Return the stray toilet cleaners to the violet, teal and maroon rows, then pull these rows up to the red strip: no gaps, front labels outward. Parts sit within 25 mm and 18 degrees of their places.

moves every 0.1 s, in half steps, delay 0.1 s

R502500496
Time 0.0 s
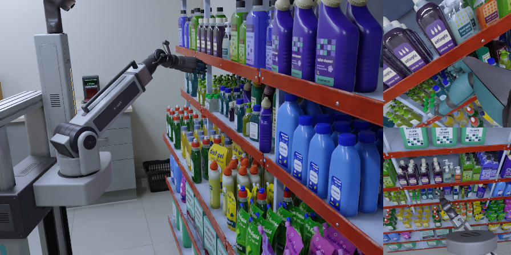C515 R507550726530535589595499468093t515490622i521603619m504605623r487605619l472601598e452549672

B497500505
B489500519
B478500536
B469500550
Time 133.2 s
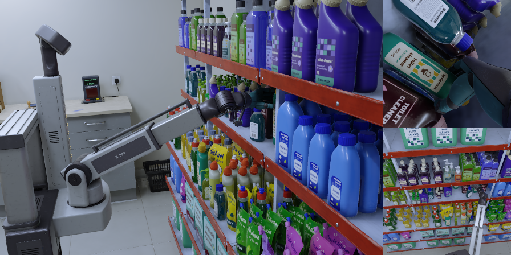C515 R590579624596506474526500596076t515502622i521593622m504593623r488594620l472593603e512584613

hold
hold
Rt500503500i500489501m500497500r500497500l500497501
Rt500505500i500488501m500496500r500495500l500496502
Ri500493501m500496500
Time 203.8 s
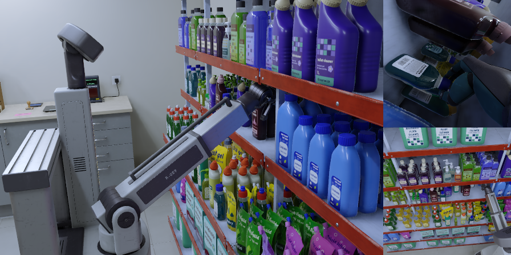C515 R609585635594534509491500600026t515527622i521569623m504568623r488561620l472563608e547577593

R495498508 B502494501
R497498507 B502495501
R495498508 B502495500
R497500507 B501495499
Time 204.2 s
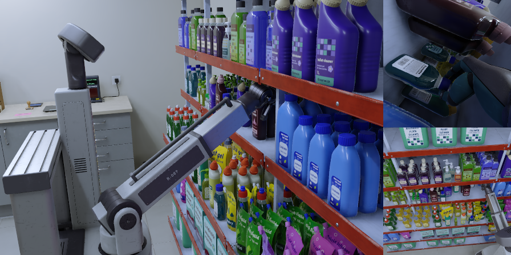C515 R609585635594534509490500600026t515527622i521569623m504568623r488561620l472563608e547577593

R498498504 B501496500
R497498502 B501497500
R498500504 B501498500
B501498500
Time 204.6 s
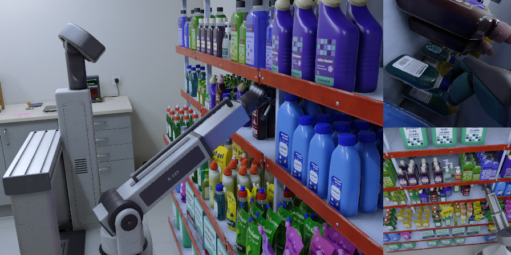C515 R609585635594534509491500600026t515527622i521569623m504568623r488561620l472563608e547577593

R500498500
hold
hold
hold
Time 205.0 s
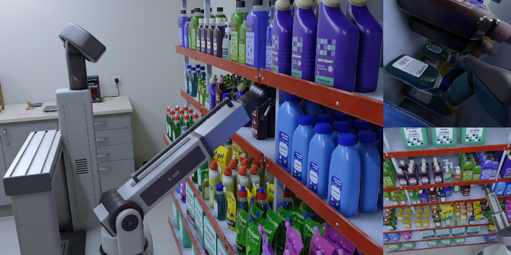C515 R609585635594534509490500600026t515527622i521569623m504568623r488561620l472563608e547577593

hold
R507498510500492500500
R510498522500484500500
R512498523501482502500
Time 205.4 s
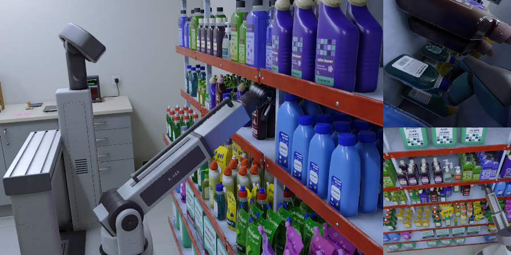C515 R610585638593534514485500599026t515527622i521569623m504568623r488561620l472563608e550577593

R509500518499484503500
R507508510
R502514503501496502500
R502510499
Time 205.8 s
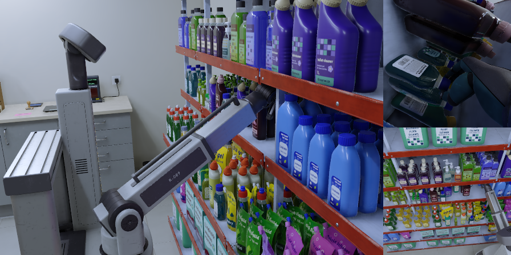C515 R611586642591535521477501597026t515527622i521569623m504568623r488561620l472563608e554578594

R502504499t501514497i499489498m501493498
R502504499t501505499i500496499m500498499
Rt501500500i500501500m500501500
Ri501502500r500501500l500501500
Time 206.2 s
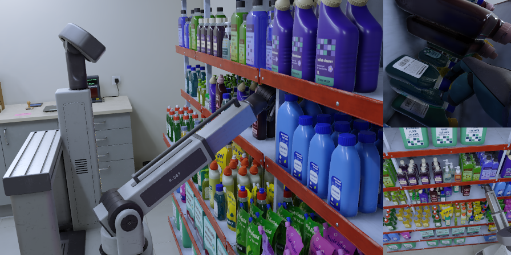C515 R611587641591535522477500597029t514524622i521569623m504568623r488561620l472564608e554578593

Rt501500499m500502500r500502500l500502500
Ri500501500
Rt501498500i500503500m500503500r500504500l500504500
Rt501494500i500506500m500507500r500508500l501506500
Rt501492500i500507500m500508500r500509500l500513499
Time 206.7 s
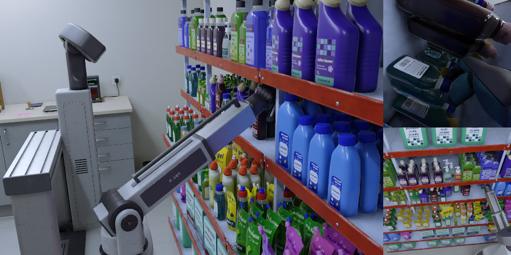C515 R611587642591535522477500597036t515522622i521573623m504572623r488566620l473568608e554578594

Rt501494500r500510500
Rt500498500r500509500
hold
hold
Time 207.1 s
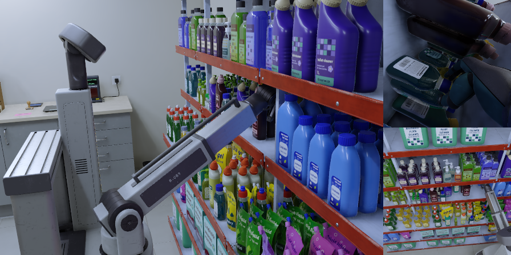C515 R611587642591535522477500597046t515516622i521578623m504578623r488576620l472579607e554578594

Rt500501500
hold
Rm500499500
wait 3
R503498498
R505498497
hold
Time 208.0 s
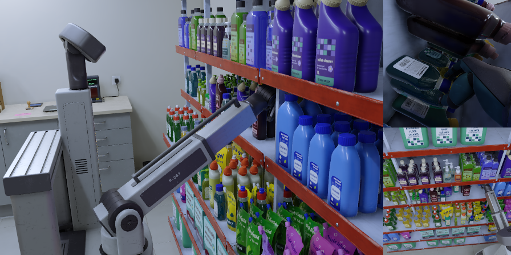C515 R611587642591535522477500597045t515517622i521578623m504577623r488578620l472579607e554578593

hold
R501500497
hold
R507496500500504496500t500499500m500501500l500501500
R518490502502508489500
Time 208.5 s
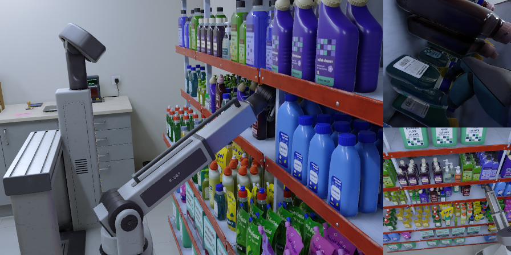C515 R611587642592534521478501598045t515517622i521578623m504577623r488578620l472579607e554578594

R524484504504512483500t500498500i500502500m500503500r500502500l500502500
R525480503503514479500l500502500
R524480504503514479500t500498500i500502500r500503500l500502500
R522482500502512482500
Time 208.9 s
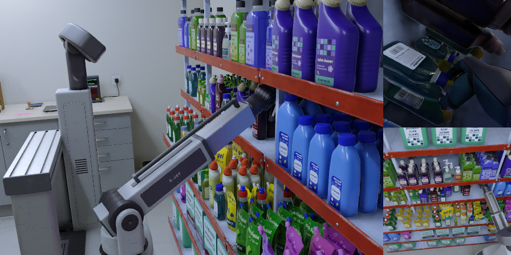C515 R617581643598519511489500599049t515515622i521580623m504580623r488581620l472582606e553580598

R514488500501508487500i500501500r500501500l500501500
R507494500500504493500
hold
hold
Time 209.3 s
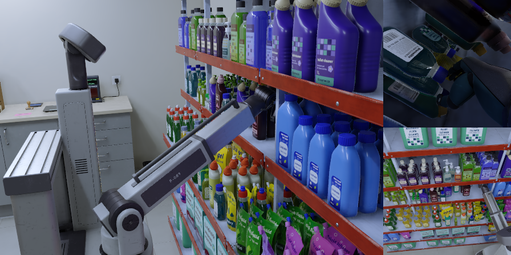C515 R618580643599514508491501600050t515515622i521580623m504580623r488581620l472582606e553581600

R509498496501506497500t500499500i500501500m500501500r500501500l500501500
R518496498501512494500
R520494501502516492500
R522492500502520492500t500499500
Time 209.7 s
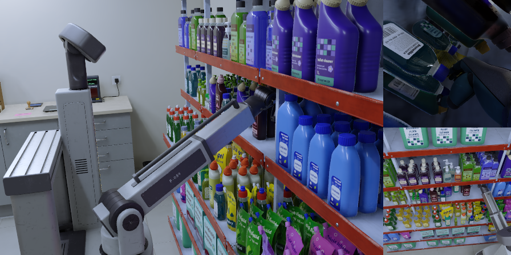C515 R621579643599510501499500600052t515514622i521581623m504581623r488582620l472583606e553582603

R523492499500522496500
R523492499501522497500
R523492499501520497500
R522492498499520498500
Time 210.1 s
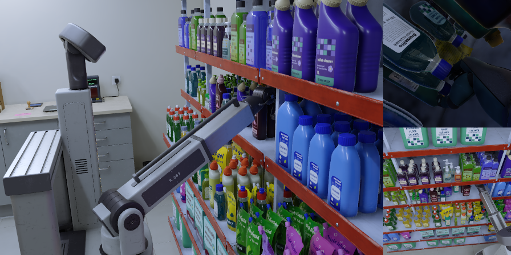C515 R626577643599507485515500599052t515514622i521581623m504581623r488582620l472583606e555581610

R521492496500518500500
R518494495500514500500
R511498495500508500500
R505500497
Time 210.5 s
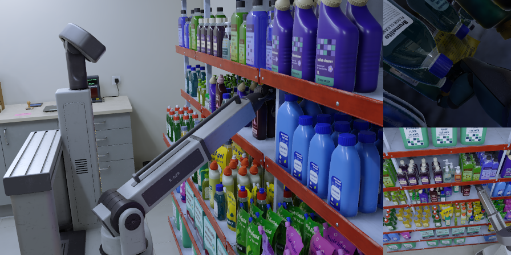C515 R630576642596507474526500597052t515514622i521581623m504581623r488582620l472583606e556580614

hold
Rt500501500i500499500m500497500r500498500l500498500
Rt500504500i500496500m500494500r500495500l500495501
Rl500497501
Rt500504500i500496500m500494500r500495500l500499500
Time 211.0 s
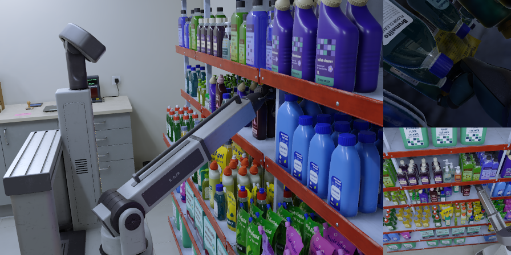C515 R630576642596507474526500597046t515516622i521578623m504576623r488578620l472579607e556580614

Ri500495500m500494500r500495500l500498500
Ri500494500m500494500r500495500l500496501
Rt500502500i500494500m500494500r500494500
Rt500504500i500494500m500494500r500494500l500495501
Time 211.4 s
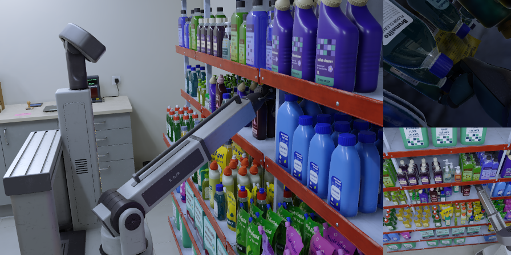C515 R630576642596507474526500597037t515519622i521572623m504569623r488572620l472576607e556580614

Rt500504500i500494500m500494500r500494500
Rt500505500i500494500m500499499r500494500l500495500
Rt500505500i500494499r500494500
Rt500505500i500498500r500494500l500497500
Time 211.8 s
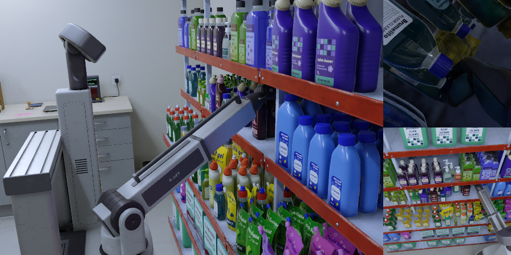C515 R630576642596507474526500597029t515523622i521567623m504567623r488564620l472571608e556580614

Rt500506498i500494499m500496499r500495500l500495500
Rt501517495i499488498m500492499l500492500
Rt503526490i499481495m501489497l500492500
Rt503528489i499481495
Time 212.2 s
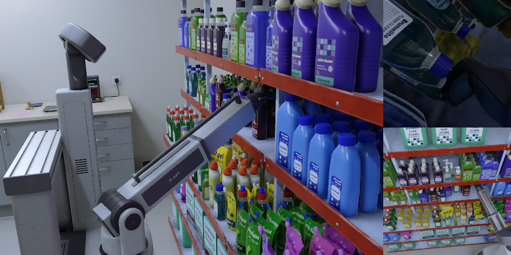C515 R630576642596507474526500597025t515525622i521566623m504565623r488560620l472563608e556580614

R501498497t503530488i499480494m501489496r500498500l500497500
R501492497t503529489l500497500
R502486499
hold
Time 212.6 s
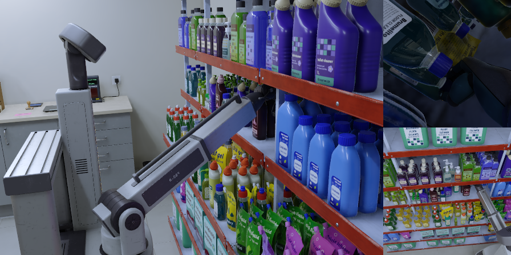C515 R630575642596507474526500597024t516525622i520565623m504564623r488558620l472559608e557579615

hold
hold
R501492487500502500500
R503486475
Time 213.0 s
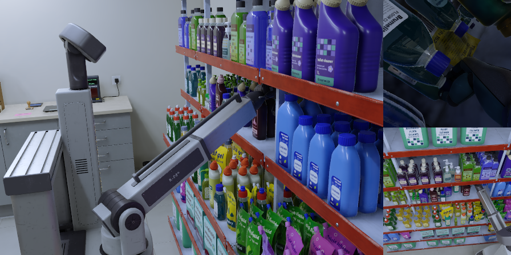C515 R630574640596507474526500596024t517525622i520565623m504563623r488558620l472559608e557578614

R496488457500502500500
R487494444
R473498444500504500500
R456498450t500530488i500481495m500491497
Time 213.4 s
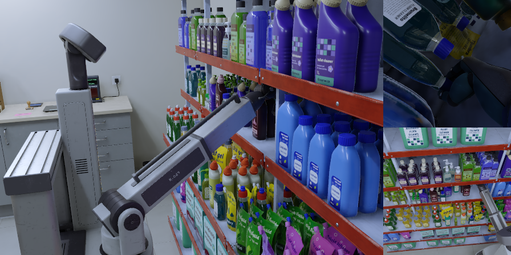C515 R626573629596507472528500596024t517525622i520565623m504563623r488558620l472559608e553578606

R438498456500504500500
R427496461498504501500
R426496460498508501500
R430498455500512500500
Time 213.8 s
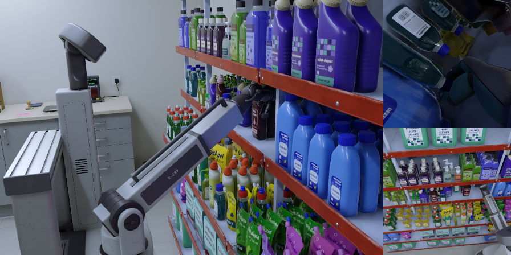C515 R610573620594507468532501595024t516525622i521565623m504564623r488558620l472559608e538579599

R440496441500514500500
R453498431498516501500
R464498430498514501500
R474498438500512500500
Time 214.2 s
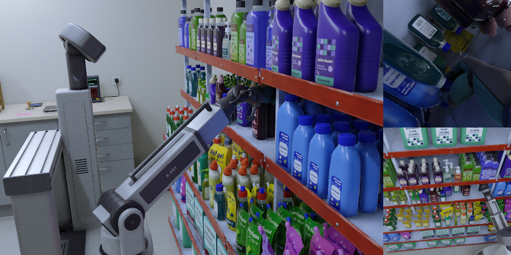C515 R600573607591507459541501591024t515525622i522564623m504564623r488558620l472559608e526580591

R485496450500510500500
R489498462500508500500
R495508477
R501514490
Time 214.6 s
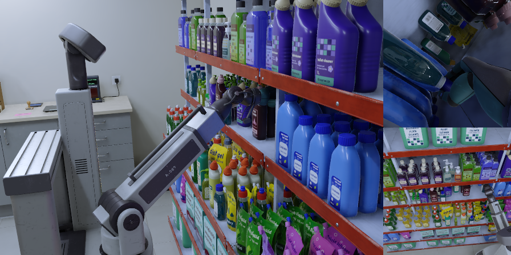C515 R597574599589507455545501589024t515525622i522564623m504564623r488558620l472559608e523581586

R503510498
R502504499t501523492i499486497m500492497
Rt500508498i500495499m500497499
Rt500499500i500501500m500501500
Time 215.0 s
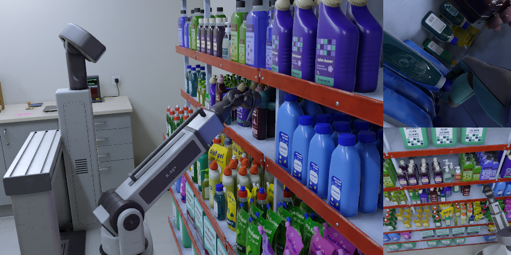C515 R597576599589507454546501589026t516523622i522565623m504564623r488558620l472559608e523583586

Rr500501500l500501500
Rt499500500i500501500m500502500r500502500l500502500
Ri500501500
Rt499498499i500503500m500503500r500504500l500504500
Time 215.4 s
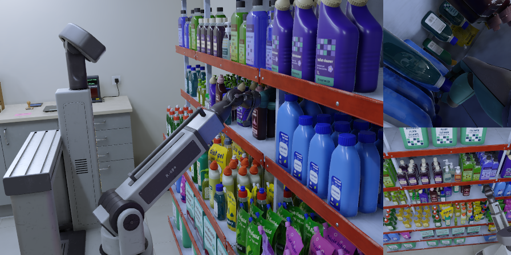C515 R597575599589507454546501589029t516522622i522567623m504566623r488559620l472560608e523582586

Rt499496499i500511500m500507500r500508500l501506500
Rt499494499i499511499m500510499r500513500l500512500
Rt499495500m500509499l499515499
Rt500498501i499502500r500510500l500512499
